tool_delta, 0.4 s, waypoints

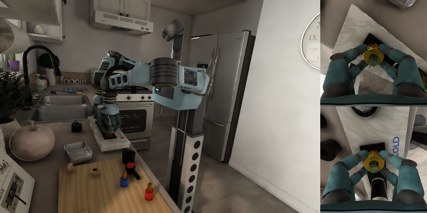R -309 333 958, 0 100 0, 93 0 36, 20, tips 20 -17 130, 19 19 130, -19 19 131, -19 -18 131. L -216 333 793, 0 100 0, -90 0 44, 21, tips 20 18 130, 19 -20 131, -19 -19 130, -19 18 130. Base. Camera 412, 2 24 97, 100 -9 0

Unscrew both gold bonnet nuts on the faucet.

R499500499500501384485t499517493i500473487m500472486r500528486 L500500499500500386485t499483492i500527488m500526488r500474488
